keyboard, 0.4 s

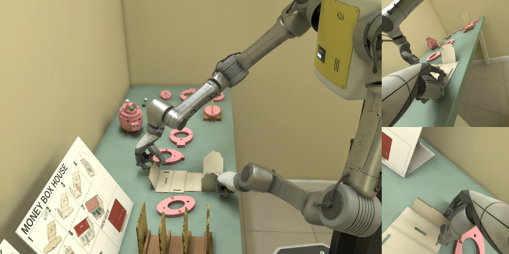R -153 808 1203, 34 94 -3, -94 34 7, 12, tips 16 31 122, 18 71 124, 7 47 80, -11 43 72. L 116 850 1072, -4 98 20, 63 18 -75, 0, tips 27 -85 102, 31 -119 131, 6 -44 69, -11 -40 63. Base. Camera 1606, -1 47 88, 100 2 0

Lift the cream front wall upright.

R> w2
